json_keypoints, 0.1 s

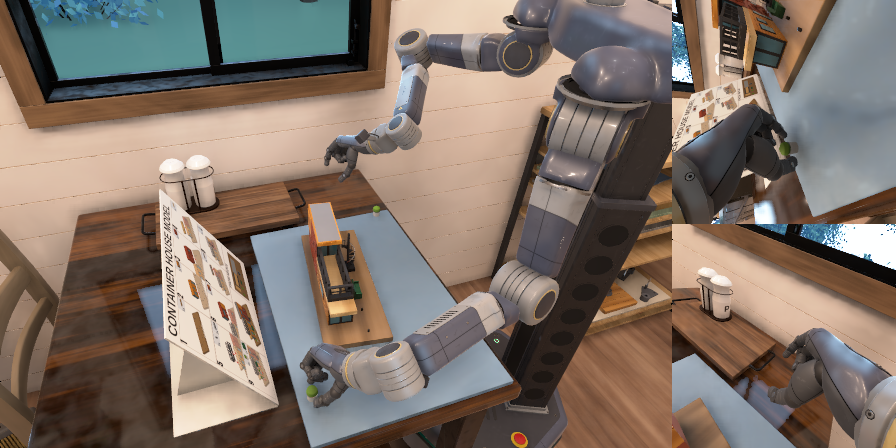R 520 -157 175, 43 5 -90, 65 -71 27, 35, tips 16 12 124, 15 81 125, 6 43 74, -10 40 66, -22 39 60. L 493 423 34, 51 20 -84, -37 93 0, 20, tips 15 -22 124, 15 -72 126, 6 -44 74, -10 -40 66, -21 -39 60. Base. Camera 413 890 787, 8 -79 -61, -99 -10 1
{"right": {"points": [468.6, -163.5, 283.3, 502.4, -137.7, 167.7, 538.1, -176.6, 182.4], "thumb": [15.5, 12.4, 124.2], "index": [14.8, 81.2, 125.1], "middle": [6.4, 43.3, 74.4], "ring": [-10.2, 40.0, 65.9], "little": [-21.7, 38.7, 59.8]}, "left": {"points": [432.3, 398.2, 134.5, 485.7, 441.5, 34.1, 500.7, 404.2, 34.0], "thumb": [15.1, -22.4, 124.1], "index": [15.3, -71.6, 125.5], "middle": [6.1, -43.6, 74.3], "ring": [-9.9, -40.1, 66.4], "little": [-21.4, -38.9, 59.9]}, "base": [0.0, 0.0, 0.000]}

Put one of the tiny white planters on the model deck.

{"right": {"points": [468.3, -163.7, 283.4, 502.0, -137.8, 167.8, 537.8, -176.9, 182.6], "thumb": [15.4, 12.4, 124.2], "index": [14.8, 80.5, 125.1], "middle": [6.4, 43.3, 74.5], "ring": [-10.3, 40.0, 65.8], "little": [-21.4, 38.7, 59.8]}, "left": {"points": [435.3, 399.5, 130.7, 488.7, 442.6, 30.3, 503.6, 405.6, 30.2], "thumb": [14.5, -22.7, 124.0], "index": [14.7, -71.1, 124.8], "middle": [6.3, -43.7, 74.7], "ring": [-10.0, -40.2, 66.5], "little": [-21.1, -38.9, 60.0]}, "base": [0.0, 0.1, 0.000]}
